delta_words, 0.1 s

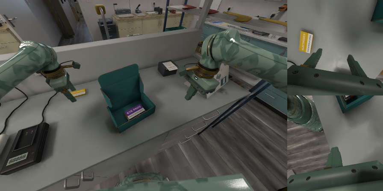R 198 321 274, -9 100 -4, -35 0 94, 0. L -365 367 332, 1 100 0, 46 -1 -89, 76. Base. Head -5 49. Camera 483, 0 75 66, 100 0 0

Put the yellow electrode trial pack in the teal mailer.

R right 0 L left 38 down 5 away 50 tipaway 1 cw 2 tipleft 1 B500500500 E501500
